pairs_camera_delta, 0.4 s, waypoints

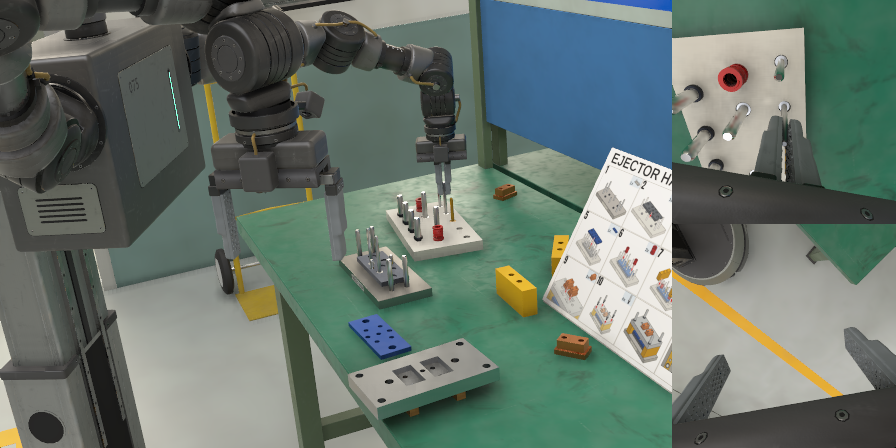R -55 24 928, 12 93 36, 95 0 -31, 110. L 247 -80 1996, 11 93 36, 98 -5 -17, 6. Base. Camera 1568, -11 -93 -36

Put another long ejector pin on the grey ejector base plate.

R: position x=+0 y=+0 z=+0 | L: position x=-21 y=-44 z=-48 rotation rx=+0.4 ry=+3.0 rz=+1.1 grip=-6 | base forward=+0 left=+0 turn_left=+0.0
